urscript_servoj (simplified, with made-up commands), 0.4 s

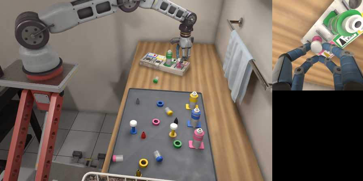R joints 55 74 44 0 61 -81, 622 -634 90, 1 -1 -100, 90 44 0, 25, tips 19 -22 146, 18 19 146, -18 7 146, -18 -3 146. Torso joints 562. Base. Camera -582 -596 739, 78 17 -60, 20 -98 -1
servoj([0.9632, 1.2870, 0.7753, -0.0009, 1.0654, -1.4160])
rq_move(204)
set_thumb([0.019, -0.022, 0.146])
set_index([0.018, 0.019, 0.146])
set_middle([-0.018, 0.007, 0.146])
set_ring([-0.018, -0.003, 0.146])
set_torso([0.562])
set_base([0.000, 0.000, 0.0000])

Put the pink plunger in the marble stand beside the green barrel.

servoj([0.9628, 1.3187, 0.7609, -0.0009, 1.0471, -1.4156])
rq_move(234)
set_thumb([0.019, -0.012, 0.142])
set_index([0.018, 0.003, 0.140])
set_middle([-0.018, -0.008, 0.139])
set_ring([-0.018, 0.013, 0.137])
set_base([0.000, 0.000, -0.0001])
